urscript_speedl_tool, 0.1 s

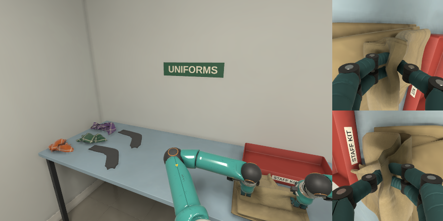R 544 622 629, 23 79 57, -30 62 -73, 4, tips 0 -13 146, 12 8 145, -12 8 146. L 356 626 697, 24 79 56, 30 -61 73, 5, tips 0 19 145, 12 -3 146, -12 -3 146. Base. Camera 735, -1 32 95, 100 3 0

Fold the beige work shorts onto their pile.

speedl(in_tool([0.002, 0.103, 0.018, 0.05, -0.01, 0.01]), a=5) # right
rq_move(254) # right
set_thumb([0.000, 0.000, 0.000]) # right
set_index([0.000, 0.000, 0.000]) # right
set_middle([0.000, 0.000, 0.000]) # right
speedl(in_tool([0.001, -0.105, 0.018, -0.06, -0.01, -0.01]), a=5) # left
rq_move(255) # left
set_thumb([0.000, 0.000, 0.000]) # left
set_index([0.000, 0.000, 0.000]) # left
set_middle([0.000, 0.000, 0.000]) # left
set_base([0.000, 0.000, 0.00])
